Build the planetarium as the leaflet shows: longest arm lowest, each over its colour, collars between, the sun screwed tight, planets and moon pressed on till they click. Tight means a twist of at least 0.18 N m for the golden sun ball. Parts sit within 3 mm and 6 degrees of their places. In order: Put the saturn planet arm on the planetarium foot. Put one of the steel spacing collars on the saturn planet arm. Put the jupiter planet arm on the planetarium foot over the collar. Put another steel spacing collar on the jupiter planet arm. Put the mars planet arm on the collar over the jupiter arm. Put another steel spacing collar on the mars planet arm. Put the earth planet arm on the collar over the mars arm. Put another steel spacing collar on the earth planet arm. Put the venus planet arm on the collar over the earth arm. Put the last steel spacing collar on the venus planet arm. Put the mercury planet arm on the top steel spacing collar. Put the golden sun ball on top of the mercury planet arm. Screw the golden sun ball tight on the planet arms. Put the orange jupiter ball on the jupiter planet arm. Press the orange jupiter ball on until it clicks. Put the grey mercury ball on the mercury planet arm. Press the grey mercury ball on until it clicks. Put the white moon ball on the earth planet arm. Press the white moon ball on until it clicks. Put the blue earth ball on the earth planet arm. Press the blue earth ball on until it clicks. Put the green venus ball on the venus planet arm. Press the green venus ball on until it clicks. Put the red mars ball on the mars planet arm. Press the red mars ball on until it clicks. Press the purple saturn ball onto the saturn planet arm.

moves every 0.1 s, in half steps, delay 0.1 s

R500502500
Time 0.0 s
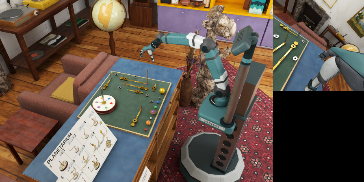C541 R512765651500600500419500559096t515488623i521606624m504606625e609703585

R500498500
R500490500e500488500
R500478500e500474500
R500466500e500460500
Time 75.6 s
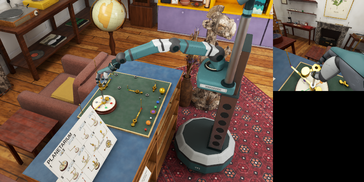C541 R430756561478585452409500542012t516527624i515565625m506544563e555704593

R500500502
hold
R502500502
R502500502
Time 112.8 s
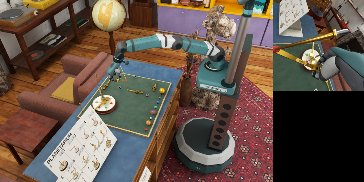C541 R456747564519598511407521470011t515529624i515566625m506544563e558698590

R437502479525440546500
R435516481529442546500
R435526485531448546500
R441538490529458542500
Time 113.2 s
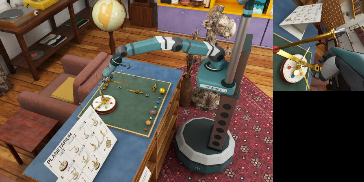C541 R441747561479593530424504435011t515529624i515566625m506544563e558700588

R452540493524468534500
R468538496518478523500
R480532499511486515500
R492520499505494508500
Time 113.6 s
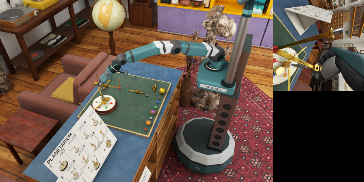C541 R431754560453581536439501421011t515529624i515566625m506544563e556704587

hold
hold
hold
hold
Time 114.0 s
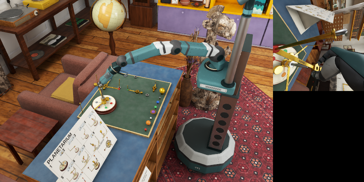C541 R430756560451579537440500420011t515529624i515566625m506544563e556705587

R500502500
hold
hold
hold
R504506500498502498500
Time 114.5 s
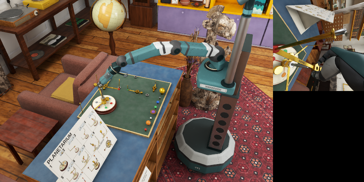C541 R430756560451579537440500420011t515529624i515566625m506544563e556705587

R506512500
R504520500
R502522500
R500526502
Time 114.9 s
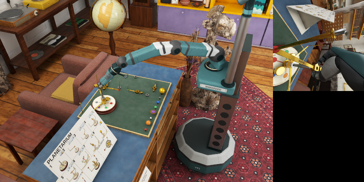C541 R430759560452580537439500420011t515529624i515566625m506544563e556705587

R500526502
R500526502
R500532500
R500544500
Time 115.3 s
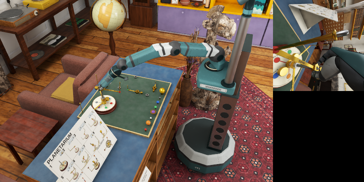C541 R430764560452580537439500420011t514529624i515566625m506544563e555707587

R500560500
R502564500
R502564500
R500554500
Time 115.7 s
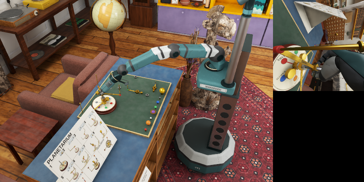C541 R430775560452580537439500420011t514529624i515566625m506544563e554711587

R500542500
R502520500
hold
hold
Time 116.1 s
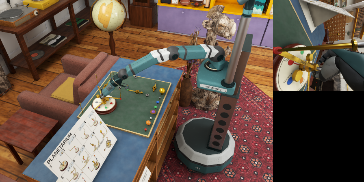C541 R430782560452580537439500420011t514529624i515566625m506544563e553715587

hold
R500502500
R500502500498502498500
R500502500496504496500
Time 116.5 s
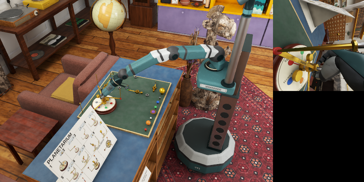C541 R430782560453580536439500421011t514529624i515566625m506544563e553716587

R498500500495506492500
R500500500496506494500
hold
hold
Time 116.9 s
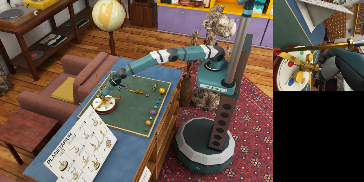C541 R430782560457583536436500423011t514529624i515566625m506544563e552718587

R500500500500500500500t503514496i502487496
R502500498t501505499i501495499
Rt500499500i500501500
Rt500497500i500503500
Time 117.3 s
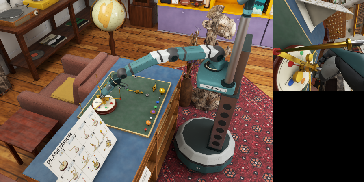C541 R430782560457583536436500423012t514528624i515567625m506544563e552718587

Rt500496500i500504500
hold
R500500502t500497500i500501500m500500501
Rt501497500m500499505
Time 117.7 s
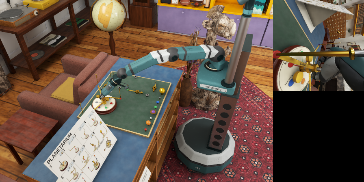C541 R431782560457583536437500423018t513524624i515571625m506544563e553718586

R500494500i500501500m500498507
R502482500m500499507
R504468498t501499500m500500506
R506462494m500501504
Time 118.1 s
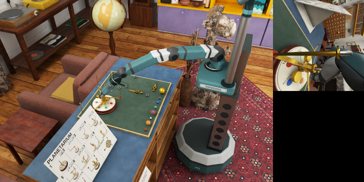C541 R431779560457583536437500423020t514522624i515572625m506543570e553717587

R517452487498500498500m500500502
R532440476494502494500m500500502
R544418469493504491500
R550398468491506487500
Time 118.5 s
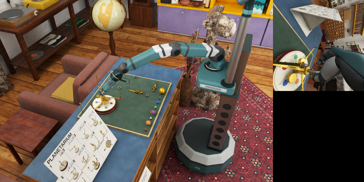C541 R436765555460585533436500423021t515522624i515572625m506543574e557703585

R544382475489508487500
R531372484489512487500
R514384497491512487500
R495412508493512489500
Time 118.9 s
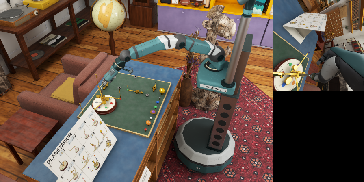C541 R444740552469591529431500428021t515522624i515572625m507543574e562693585

R483440515494510494500
R487466513496508496500e464590495
R497488508e478560496
hold
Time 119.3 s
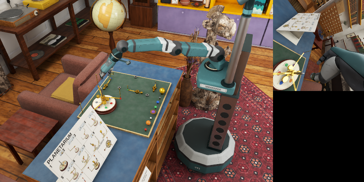C541 R441731553474592528427500432021t515522624i515572625m507543574e556708584

hold
hold
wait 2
B500500499
B499500493
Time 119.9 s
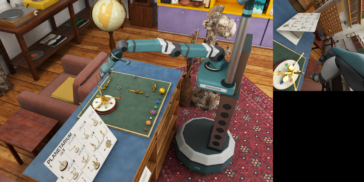C541 R441732554474592528427500432021t515522624i515572625m507543574e556708584

B499500482
B498500469
R502502504 B497500458
R502502504 B495500449
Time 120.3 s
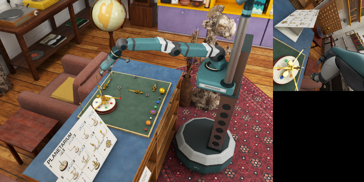C541 R439732566476592530423500436021t515522624i515572625m507543574e555708591

B494500440
R502502502 B494500431
R502502504 B494500424
Re504490500 B494500420
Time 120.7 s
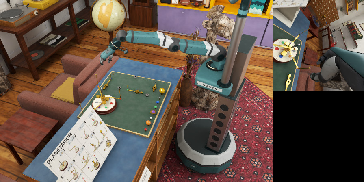C541 R438731597480592533414500449021t515522624i515572625m507543574e557708603

B493501418
B492501416
B492500416
B493500419
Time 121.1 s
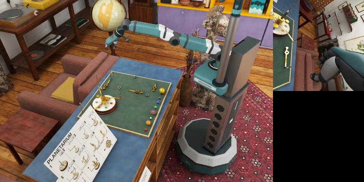C541 R447731650490592537404500473021t515522624i515572625m507543574e564707627

B494500422
B494500427
B494500434
B495500443
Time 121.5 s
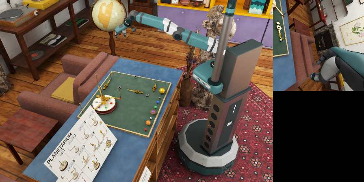C541 R462731687497592538400500492021t515522624i515572625m507543574e571707640

R502502498 B496500453
R500502498 B497500464
B497500476
R500502496 B498500487
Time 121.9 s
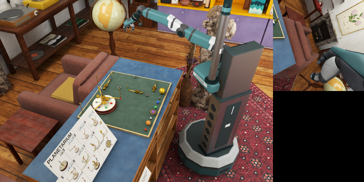C541 R479731713503592538400500507021t515522624i515572625m507543574e580708651

R500502496 B496500496
B487500500
B474500501
B461500498
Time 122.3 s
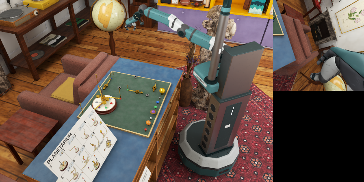C541 R481732713503592538400500508021t515522624i515572625m507543574e581708649

B451500497
B442500496
B436500497
B434501497
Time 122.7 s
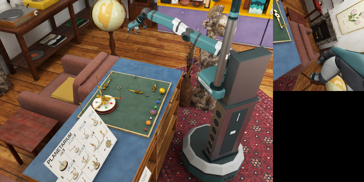C541 R487732695503592538400500508021t515522624i515572625m507543574e587708631

B434501497
B436501498
B441500500
B450500500
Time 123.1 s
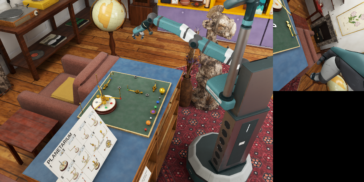C541 R497731671504592538400500509021t515522624i515572625m507543574e596708606

B461500500
B473500499
B486500500
B498500504
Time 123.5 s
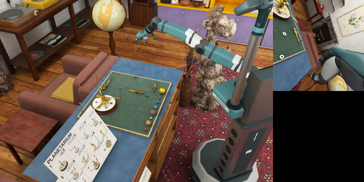C541 R503731654504592538400500509021t515522624i515572625m507543574e602708589

B506500513
B512501525
R500504496 B517501536
R500502494 B522501546
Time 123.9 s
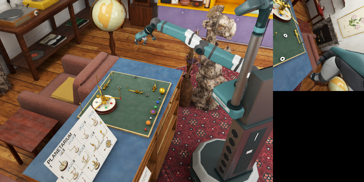C541 R499731651502592538400500506021t515522624i515572625m507543574e600708589

R500504500 B527502554
B531502563
R500504496 B534502570
B537503575
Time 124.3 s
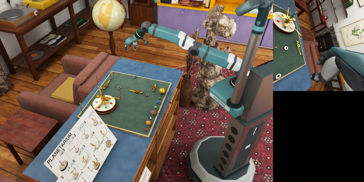C541 R479731632497592538400500491021t515522624i515572625m507543574e588709586

R502502498 B539503580
B541503582
B541503582
R502502498 B541503583
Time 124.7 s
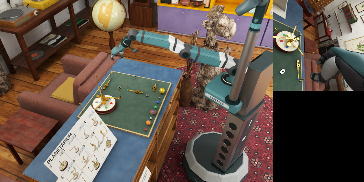C541 R454732599488592536405500469021t515522624i515572625m507543574e571709579

B540503581
B538503578
B536503573
B533503566
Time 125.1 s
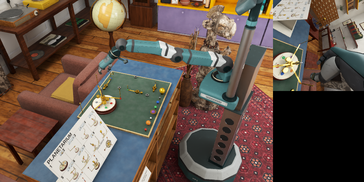C541 R438732560480592532415500448021t515522624i515572625m507543574e556709568

R502502500 B529502559
R500502502 B524502548
R504500502 B520502539
R504502502 B515501529
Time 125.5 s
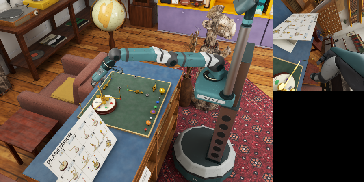C541 R431731527474592528426500432021t515522624i515572625m507543574e545709556

R502502502 B510501518
R502502502 B504501508
R502500502
R502502502
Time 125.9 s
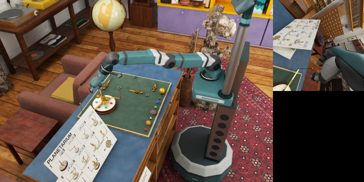C541 R430732519473592527429500429021t515522624i515572625m507543574e543709555

hold
hold
hold
hold
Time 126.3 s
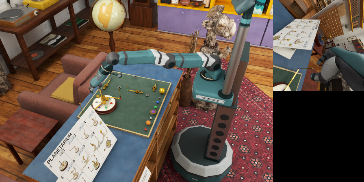C541 R430732519473592527429500429021t515522624i515572625m507543574e543709554

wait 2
Ri500502501 B500500500
Rt500492502i500510502
Rt500480502i500522502
Rt500474500i500525499
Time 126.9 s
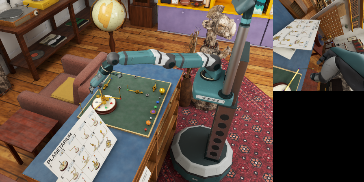C541 R430732519473592527429500429024t515520625i515575626m506543574e543709554

Rt500474497i500523496
hold
hold
hold
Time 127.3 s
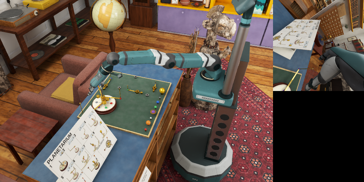C541 R430732519473592527429500429067t515490624i515600625m506543574e543709554

hold
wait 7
R503510516498504500500t500512501i500493500e517434513
R506518532498506498500t500516500i500489500e532406522
R514526559492518493500t500514499
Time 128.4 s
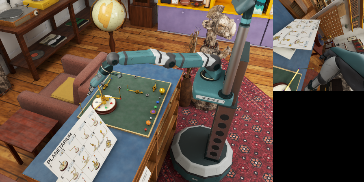C541 R430732520473592527429500430067t515490624i515601625m506543574e544705555

R516540585485532489500t500510493i500490491
R515548599477546484500t501511486i501488483
R517546603471554482500t501511485i501489484
R517544597469558484500t501512488i501491489
